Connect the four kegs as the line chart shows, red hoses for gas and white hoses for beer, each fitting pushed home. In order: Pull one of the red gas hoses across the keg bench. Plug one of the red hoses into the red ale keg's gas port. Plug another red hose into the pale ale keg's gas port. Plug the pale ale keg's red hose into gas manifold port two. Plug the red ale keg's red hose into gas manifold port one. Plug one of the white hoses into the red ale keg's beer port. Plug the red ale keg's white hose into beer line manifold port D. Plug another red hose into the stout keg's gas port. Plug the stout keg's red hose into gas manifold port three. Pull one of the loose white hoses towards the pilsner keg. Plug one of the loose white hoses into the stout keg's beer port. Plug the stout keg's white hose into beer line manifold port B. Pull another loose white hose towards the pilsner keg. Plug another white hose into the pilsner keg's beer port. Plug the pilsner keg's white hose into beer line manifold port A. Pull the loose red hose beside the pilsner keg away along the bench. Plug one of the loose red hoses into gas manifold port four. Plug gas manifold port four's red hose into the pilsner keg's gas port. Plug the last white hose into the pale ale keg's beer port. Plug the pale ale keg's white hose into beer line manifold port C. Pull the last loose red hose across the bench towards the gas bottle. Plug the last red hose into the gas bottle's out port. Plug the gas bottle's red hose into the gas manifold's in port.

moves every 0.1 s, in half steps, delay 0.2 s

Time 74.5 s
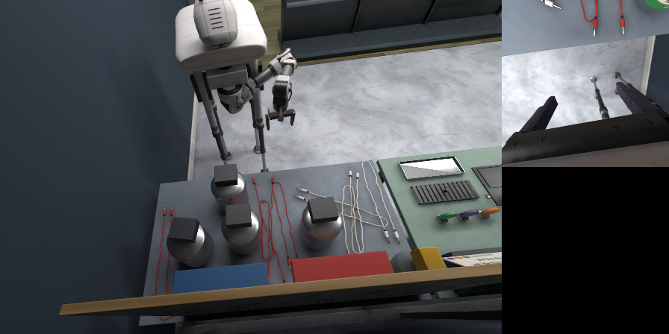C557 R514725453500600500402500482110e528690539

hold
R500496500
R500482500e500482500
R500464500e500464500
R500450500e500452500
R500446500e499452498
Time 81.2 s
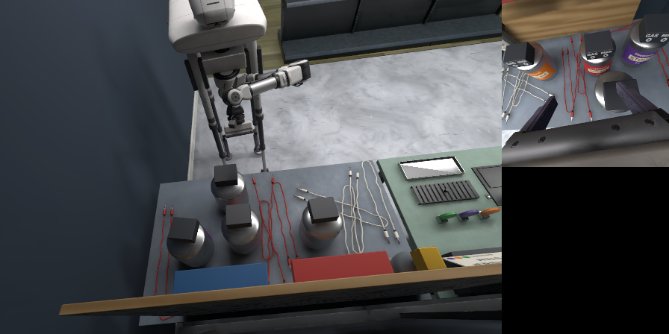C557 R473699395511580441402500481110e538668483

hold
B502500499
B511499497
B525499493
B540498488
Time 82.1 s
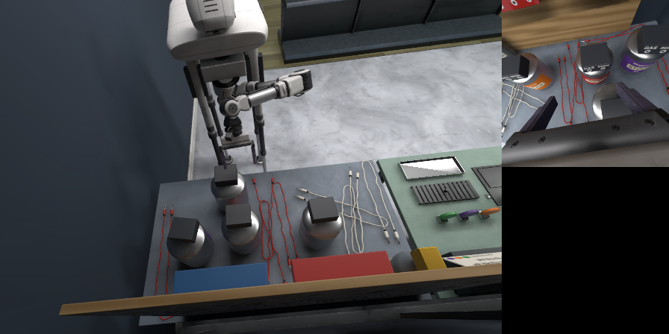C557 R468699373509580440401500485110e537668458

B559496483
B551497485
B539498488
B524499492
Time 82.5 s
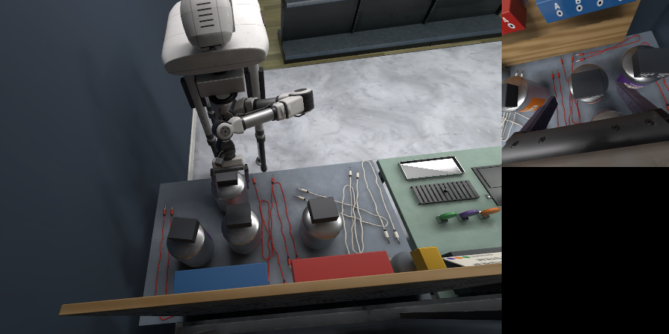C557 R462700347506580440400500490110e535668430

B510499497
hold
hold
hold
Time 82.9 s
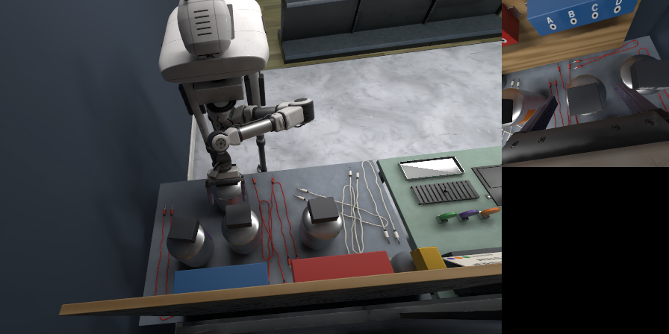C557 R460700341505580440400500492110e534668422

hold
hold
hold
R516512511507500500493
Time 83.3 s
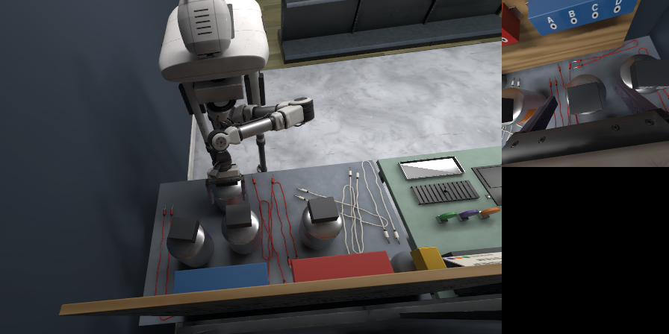C557 R460699341505580440400500492110e534668422

R534528519516500501478
R561550534524500502500
R578564547532500503464e524544562
R591574554538500504500e521544572
R596576558541500504476
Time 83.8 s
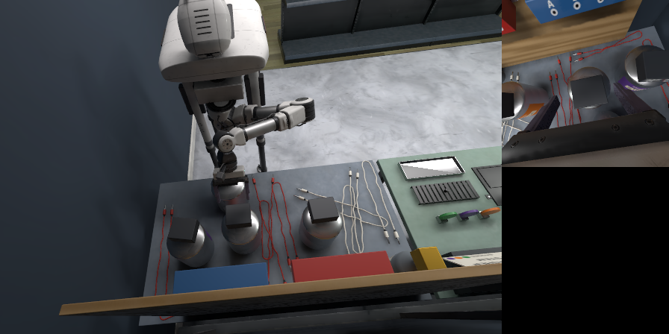C557 R468707346504586450400500492086e538675431

R598580561542498503500
R596578561541500502483
R589572556538500501500
R580562550534500502495e502516539
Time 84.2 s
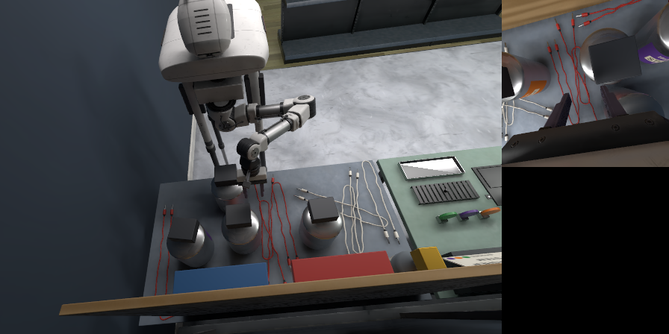C557 R488722358502597476400499491048e540685444

R560546537527500502500
R538530524518500501500
R518514511
hold
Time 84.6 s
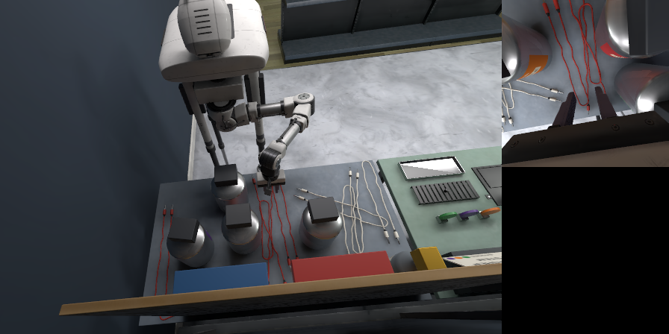C557 R503734367499600499400499492037e541688450

hold
hold
hold
R500500500
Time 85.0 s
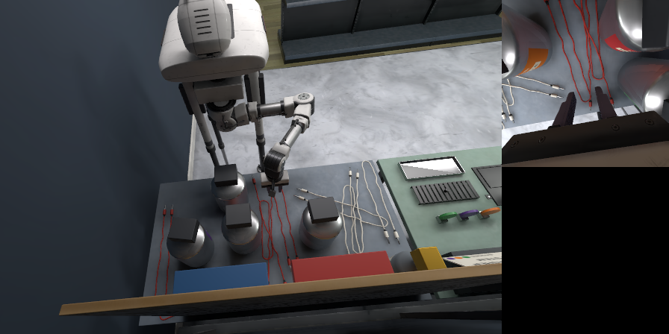C557 R504735368500600500400500492037e541688450

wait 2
R498506501499508498500
R496514505499520498497
R493526510497534500500
R492532513496544501500
R489536516494552502500e498530524
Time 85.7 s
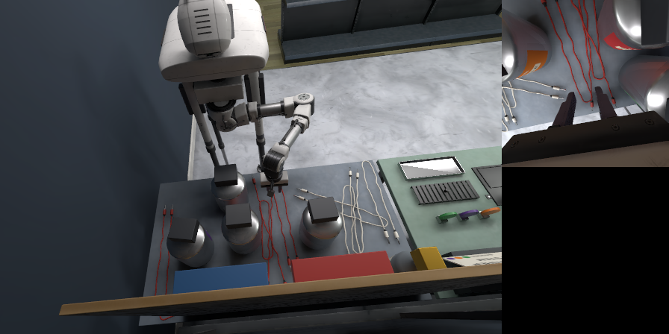C557 R503736369500600499400500501037e541690451

R489538516494554502500
R489540516494554502497
R489540516494554502495
R488540517494554502500
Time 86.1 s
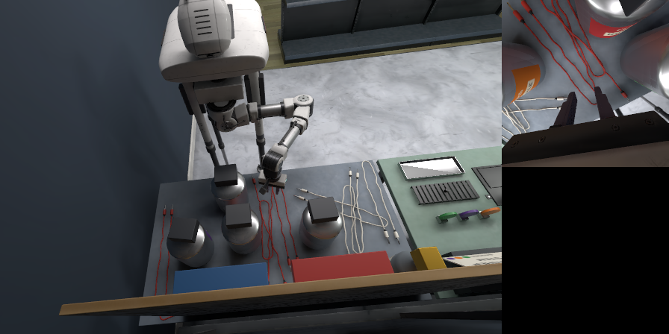C557 R501744372498600495407500536030e541698456

R488538517495556504500
R488538517495554504500e492528523
R489538518497554502497e493522520
R489540518497554502500e493522520
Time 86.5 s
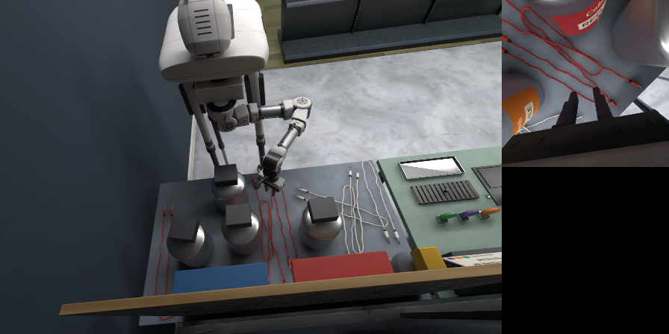C557 R499752375493600493428500569029e539705461

R489540518496556505500
R487542520498556507500
R487546520499554506497
R486560515498546504500
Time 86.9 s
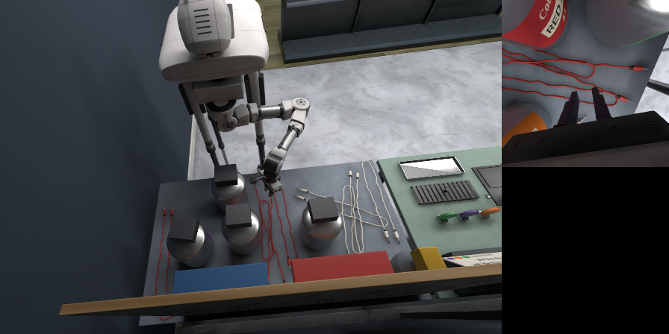C557 R496760379488599494459500591026e538710466

R488568511498536504500
R492560506500522503500
R497542502
R498522501
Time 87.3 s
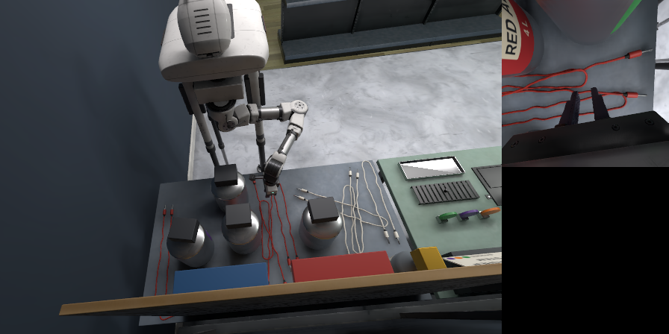C557 R494772382483599498488500599023e536716467

R498508501
hold
hold
hold
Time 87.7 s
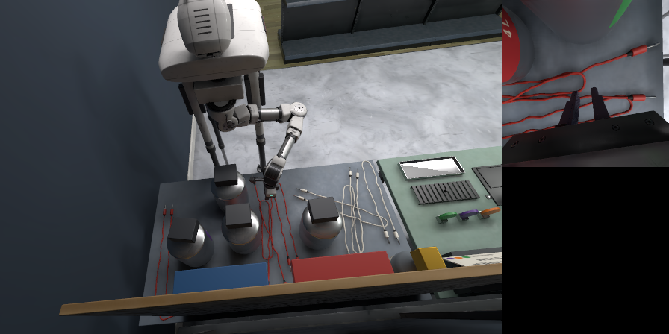C557 R493776382483599498490500599023e536718467

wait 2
R494512499500494500500
R487524500500488500500
R477538500500482500500
R474544499500480500500e494524499
R479544498500484500500
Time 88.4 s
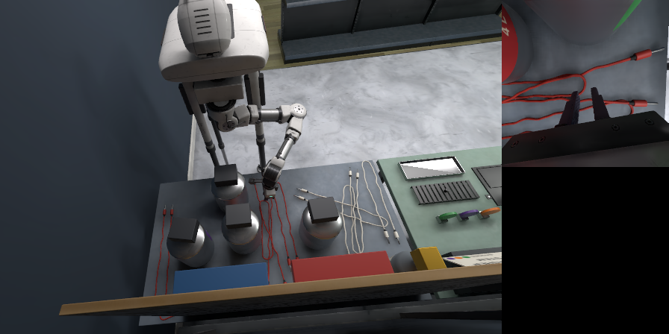C557 R491781382483599497482500598023e535721467

R489540498500492500500
R493534498
R494528499
R497516500
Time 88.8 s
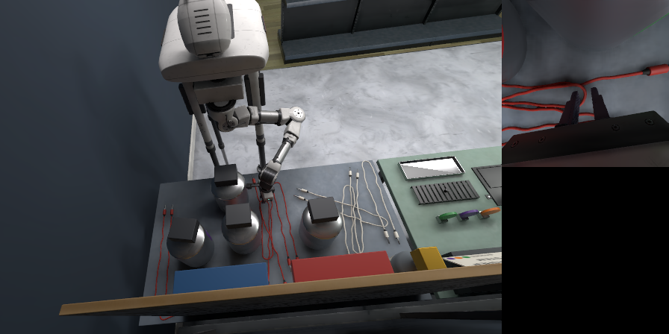C557 R488789382483598496475500597023e534725467

hold
hold
R498504501500498500478
hold
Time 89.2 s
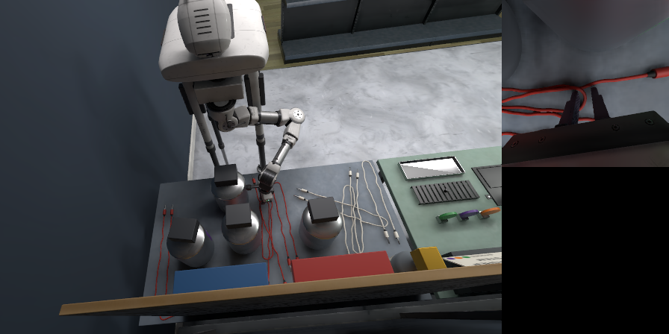C557 R488790381483599496475500597022e534726466

R500504500500500500500
hold
hold
hold
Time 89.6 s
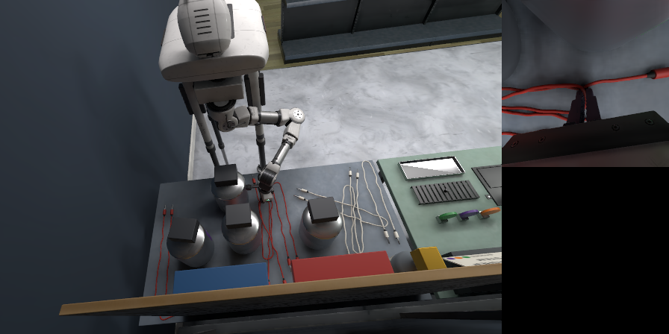C557 R487790382484599496475500597005e534726466

hold
hold
hold
R500502497
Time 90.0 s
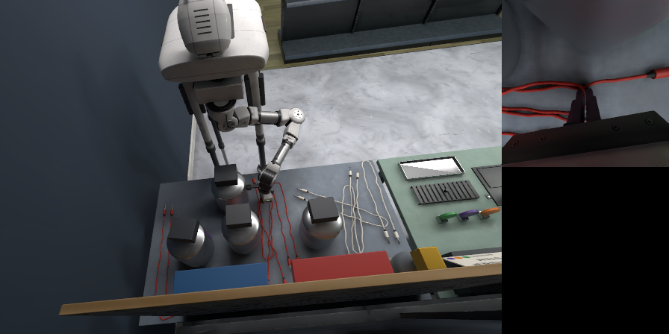C557 R487790382483599496475500597005e534726466

R502484493494500499500
R503460488490500497500
R506426481488500494500
R508402477487500492500
R508388471484500492500
R509382466483500490500
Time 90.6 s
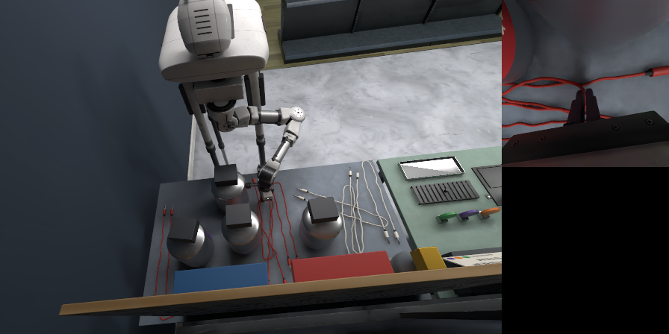C557 R488780379486599490475507597005e535721467

R512378459483500490500
R514378452484500492500
R516382445482500493500e515444456
R516384438482500493500e515440454
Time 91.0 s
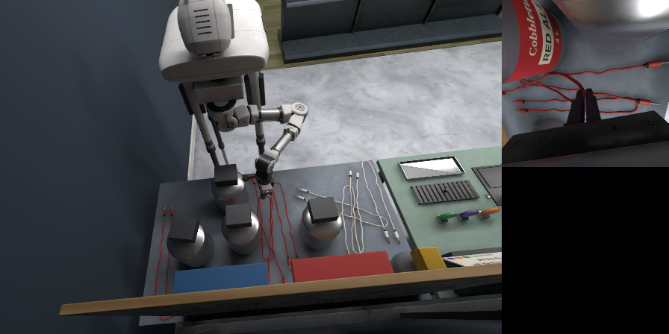C557 R490756372493597478476520595005e538712462

R517386432482500493500e513440450
R518388427485500494500
R520394423486500495500
R521398422486500495500
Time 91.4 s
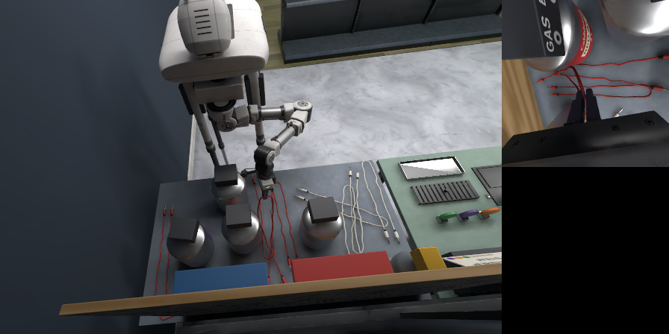C557 R494733359497594467477532592005e541700451

R520408420485500496500e497448442
R522414419486500495500
R520418423486500495500
R517418430488500497500
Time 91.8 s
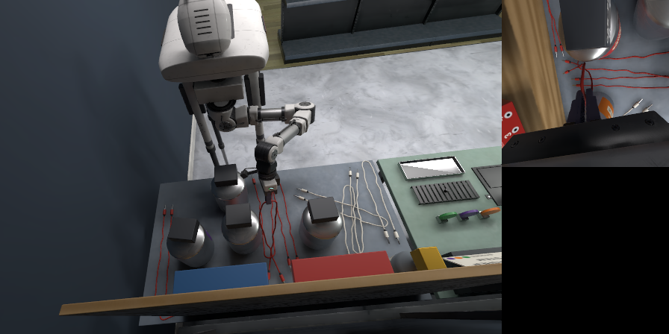C557 R497713343500591459478540589005e541689439

R513416448488500497500e490458463
R509414468490500497500e489454476
R505414486492500496500e489454486
R504414495492500496500e488454491
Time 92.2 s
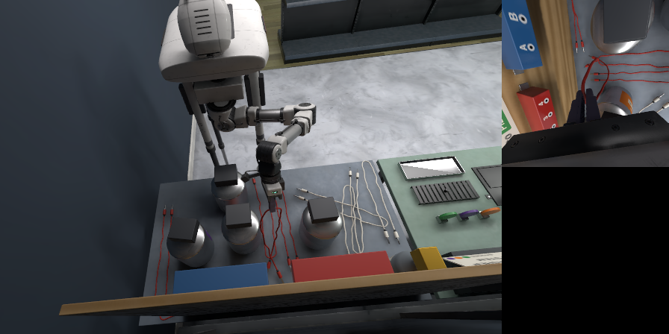C557 R500696330502588452479548586005e539681430

R502402499493500498500e487450492
R502388499493500498500e482442489
R500376500493500498500e476434485
R500372500495500496500e472432483
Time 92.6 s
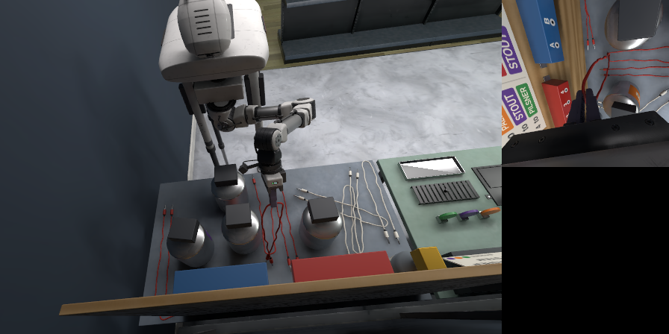C557 R501677329503585447481552583005e536671428

R500378500495500496500e470434483
R500394500e471442484
R502422499496500498500e477458490
R502448499
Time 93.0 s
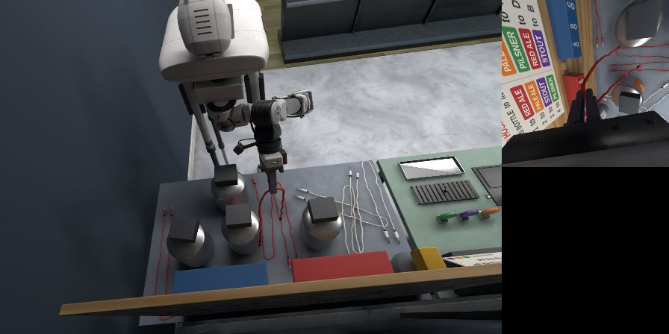C557 R501652329505583444482556581005e530657425

R500474500497498500500
hold
hold
hold
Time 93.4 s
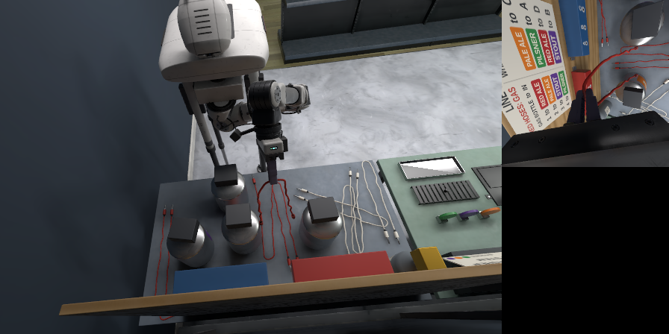C557 R501642329506582443482557580005e528654424

hold
hold
hold
hold
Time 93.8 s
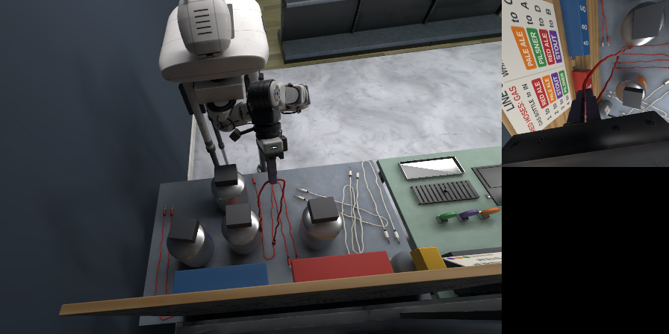C557 R501643329506582443481557580005e528654424

hold
hold
hold
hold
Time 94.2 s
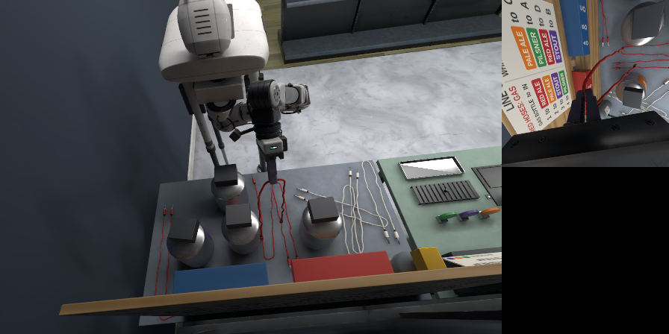C557 R501643329506582443481557580005e528654424

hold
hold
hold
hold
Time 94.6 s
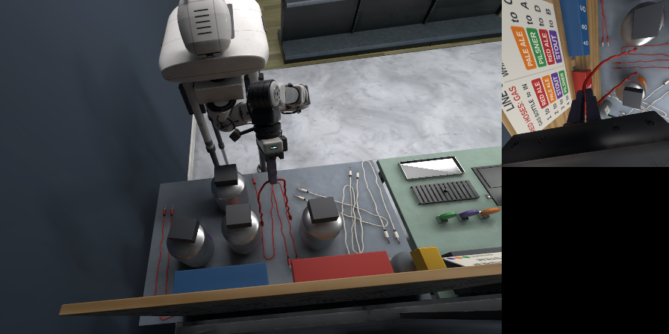C557 R501643329506582443481557580005e528654424

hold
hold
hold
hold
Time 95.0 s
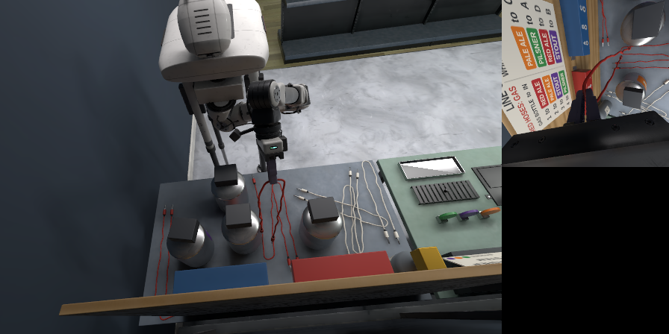C557 R501643329506582443481557580005e528654424

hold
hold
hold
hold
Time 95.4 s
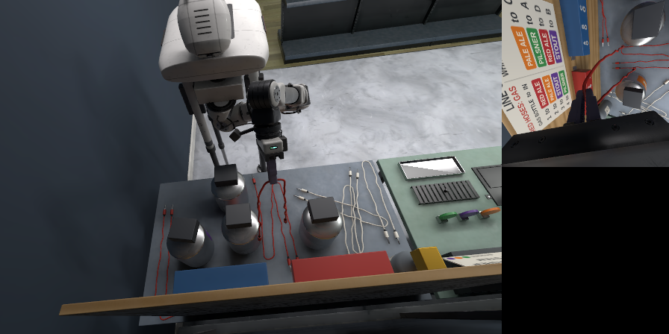C557 R501643329506582443481557580005e528654424

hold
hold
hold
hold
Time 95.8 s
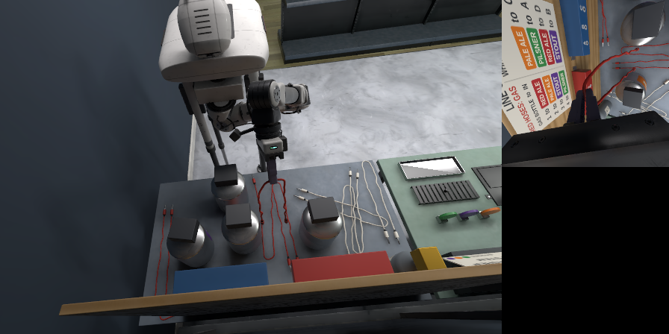C557 R501643329506582443481557580005e528654424

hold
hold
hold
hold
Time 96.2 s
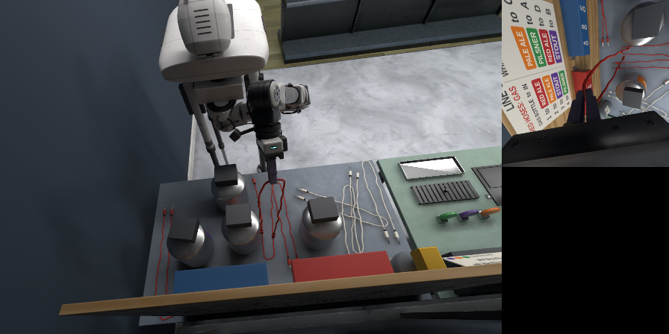C557 R501643329506582443481557580005e528654424

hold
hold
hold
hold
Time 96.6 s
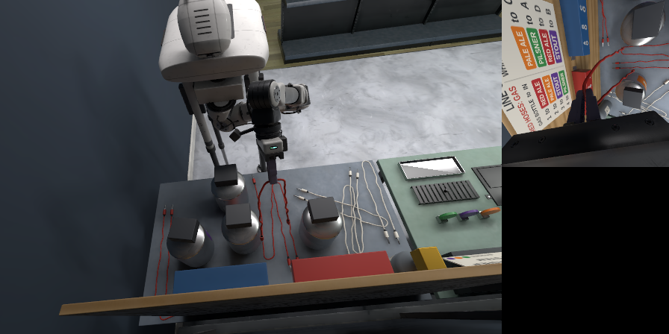C557 R501643329506582443481557580005e528654424

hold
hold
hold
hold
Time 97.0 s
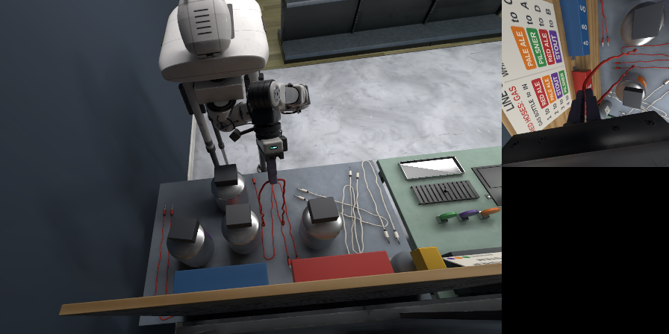C557 R501643329506582443481557580005e528654424

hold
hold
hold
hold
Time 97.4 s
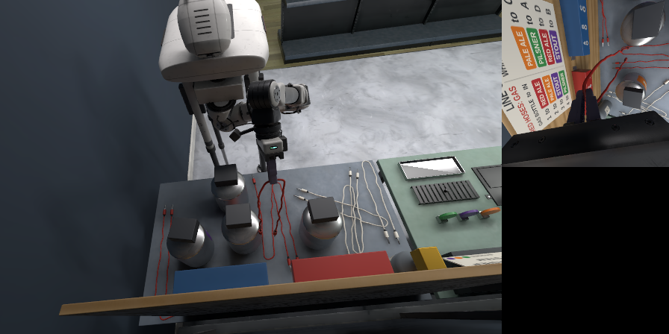C557 R501643329506582443481557580005e528654424

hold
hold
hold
R499516486502504499500
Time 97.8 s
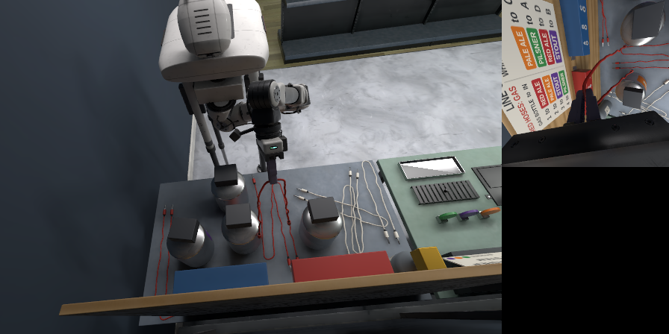C557 R501643329506582443481557580005e528654424

R498536467503508498500
R496560445502510496500
R495574434500512497500e506534468
R493586440502512496500e508540471
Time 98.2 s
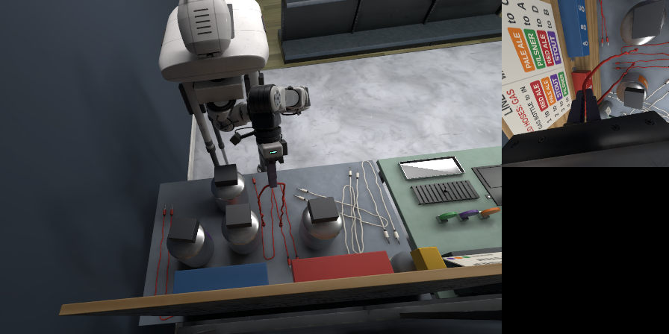C557 R501647325505583444485556581005e528657420

R492592459503510498500e513544480
R491588494504506499500e520546503
R493582528506504501500e524542525
R494578549510500503500e525538536
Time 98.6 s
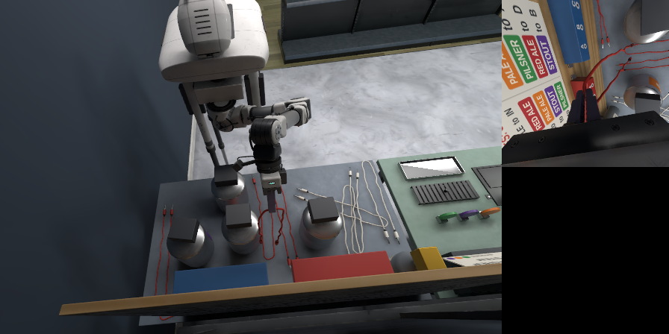C557 R499665314503584445492555583005e531665416

R492578556512500503500
R491580562515500504500
R493584570516500505500
R493590580520500507500e520542550
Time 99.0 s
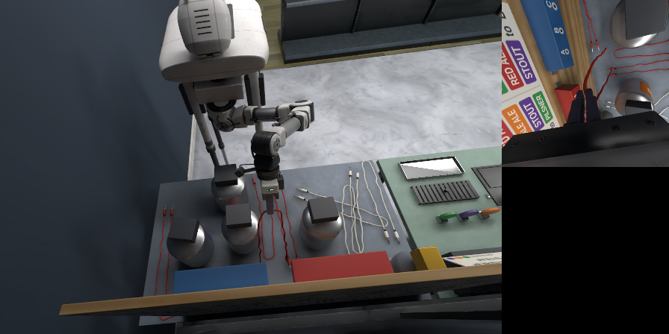C557 R498681324501587451492549587005e536674424

R490592587523500508500e517540552
R490594593526500508500e513540550
R489594596529500508500e512546553
R489594596528500511500e509546556
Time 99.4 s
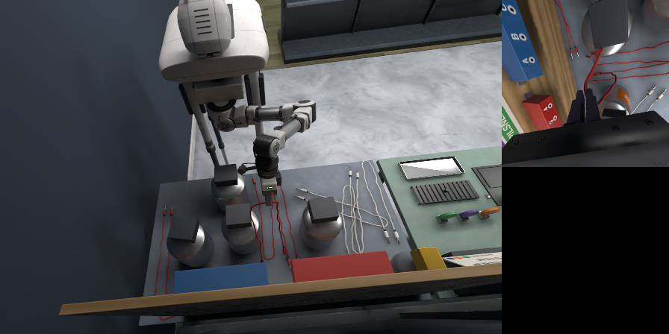C557 R496699340498593463490536593005e540683435

R489594596528500511500e506550555
R490594593527500512500e503552558
R490596590526500511500
R489598588526500511500
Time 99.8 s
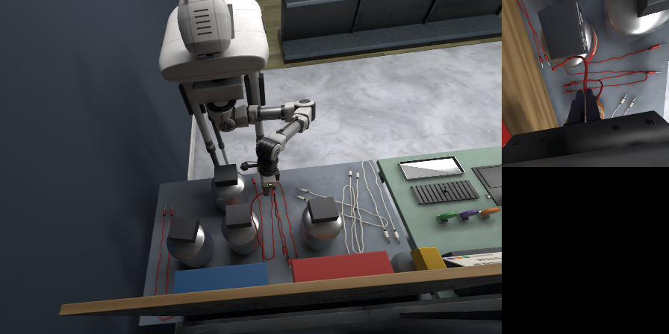C557 R494719360491598481488517598005e541693446

R489600586525500514500e492558563
R490602583524500515500e486558561
R490602580524500515500e484558565
R489604576522500516500e478560561
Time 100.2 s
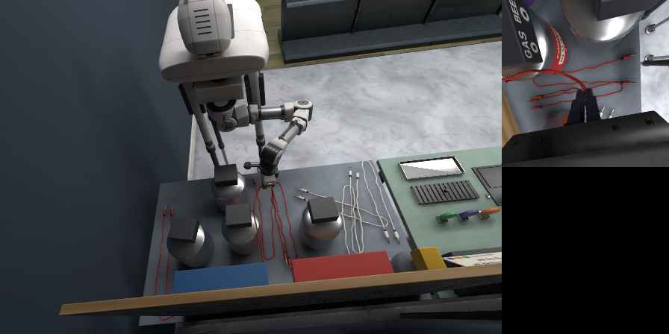C557 R492739377482598498487499599005e540706459

R490606573520500517500e473556558
R489608568520500517500
R489606566518500517500
R490602560516500518500
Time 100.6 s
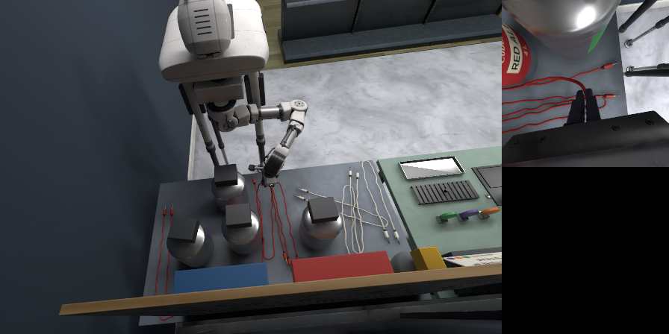C557 R490763395469594515488481597005e535718472

R491592554513500518500
R494570542510500513500
R496546528506500508500
R498522514
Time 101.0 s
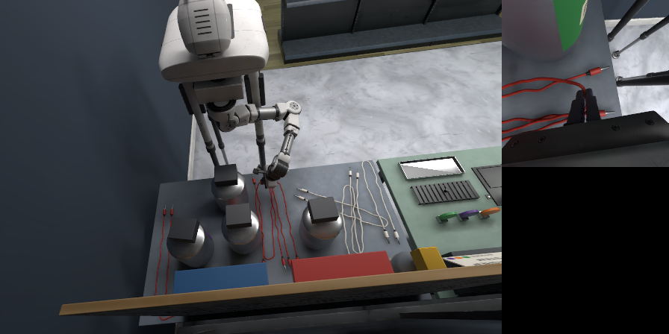C557 R488780405459588523491471595005e528727481

R499508506501500502500
hold
R502498499
R502498499500500500521
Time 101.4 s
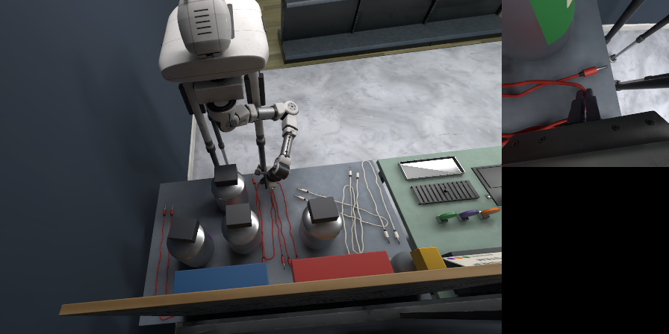C557 R488785407457587525492469595005e527728482

hold
R500500500
hold
hold
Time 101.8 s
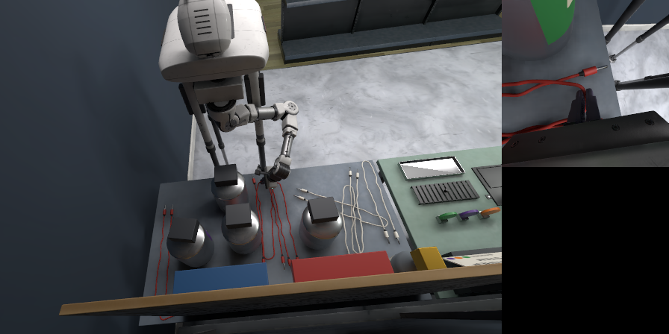C557 R488784407457587525492469595005e527728482

hold
hold
hold
Re510478497
Re524446489
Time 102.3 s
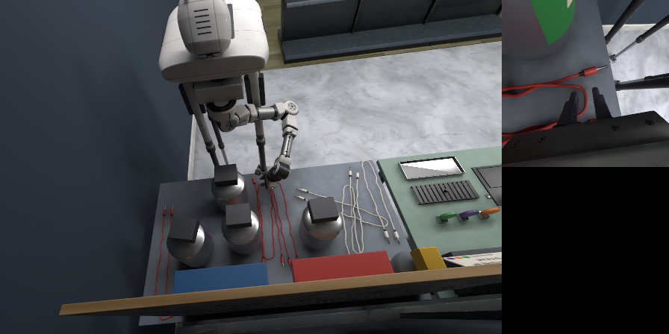C557 R488784407457587525491469595026e527728482

Re532424483
Re532416479
Re528416474
Re524418472
